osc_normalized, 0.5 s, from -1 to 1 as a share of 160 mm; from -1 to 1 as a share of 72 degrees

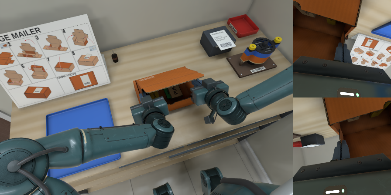R 491 -81 124, 85 0 -53, 1 100 3, 2. L 490 125 127, 85 1 -52, -3 100 -3, 2. Base. Camera 196 174 678, 46 -10 -88, -29 -96 -5

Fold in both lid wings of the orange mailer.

[-0.030, -0.012, -0.065, -0.029, -0.077, 0.031, 1.00, -0.032, 0.009, -0.064, 0.030, -0.085, -0.031, 1.00, 0.000, 0.000, 0.000]
